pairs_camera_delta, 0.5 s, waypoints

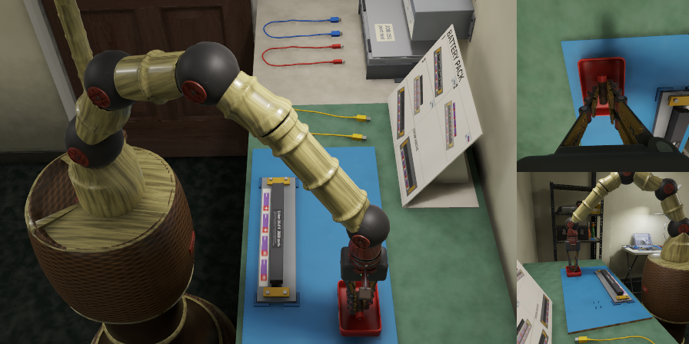R 223 287 1438, 6 67 74, -100 1 7, 17. Camera 1320, -6 -67 -74

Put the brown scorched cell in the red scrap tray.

position x=+1 y=+7 z=+8 rotation rx=-0.5 ry=+0.1 rz=+0.3 grip=+12
